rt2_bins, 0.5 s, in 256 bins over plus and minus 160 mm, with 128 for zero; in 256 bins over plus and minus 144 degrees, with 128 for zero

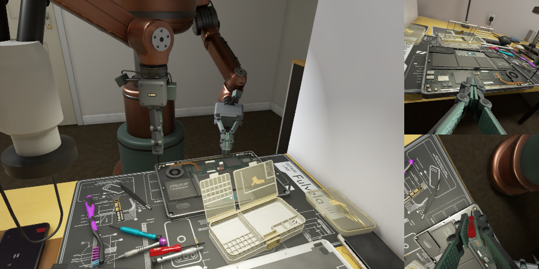R 256 -375 87, 0 0 -100, -41 91 0, 12. L 402 -226 34, 24 -91 -33, -97 -26 0, 0. Camera 570 -888 422, -31 84 -45, 93 36 3

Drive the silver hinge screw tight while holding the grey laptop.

0 128 127 124 128 128 113 255 128 128 128 128 128 128 255
